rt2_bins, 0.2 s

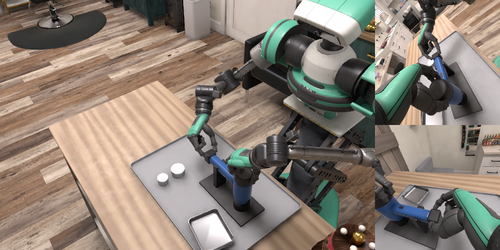R 541 -64 134, -1 69 -73, 100 0 -2, 17, tips 16 23 124, 22 68 125, 6 44 68, -10 40 61, -21 39 55. L 541 112 176, 1 1 -100, -9 100 1, 51, tips 18 -15 125, 24 -81 125, 6 -81 125, -10 -42 56, -22 -42 51. Base. Camera 1016 555 957, -40 -63 -66, -81 58 -6

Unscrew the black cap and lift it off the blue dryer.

0 128 128 128 128 128 128 248 129 127 129 128 129 129 128 128 127 128 128 127 127 128 127 128 128 129 128 128 203 159 127 128 128 128 128 128 128 128 128 129 127 127 128 128 128 128 128 128
